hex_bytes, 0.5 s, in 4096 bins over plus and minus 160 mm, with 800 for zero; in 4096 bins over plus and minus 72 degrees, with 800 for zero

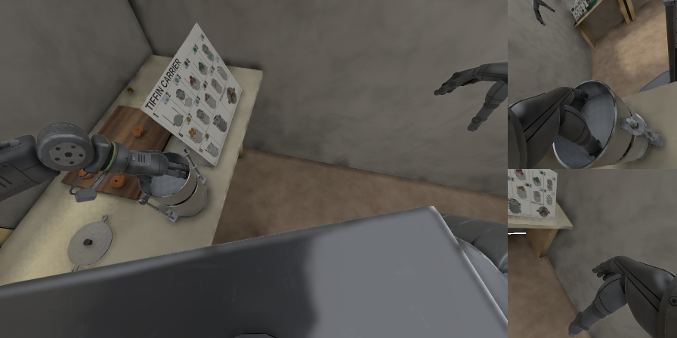R 411 280 284, 0 100 0, -17 0 98, 81, tips 13 -11 103, 18 89 104, 3 90 105, -11 90 102, -24 88 86. L -233 447 194, -5 100 1, -97 -5 -25, 81, tips 1 1 104, 18 -104 97, 3 -106 102, -8 -33 55, -18 -33 50. Base. Camera 616, 0 89 46, 100 0 0

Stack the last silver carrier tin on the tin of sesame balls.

8008008008008008000008008008008008008008008008008008008008008008008077FF8F1800800800000800800800800800800800800800800800800800800800800800800
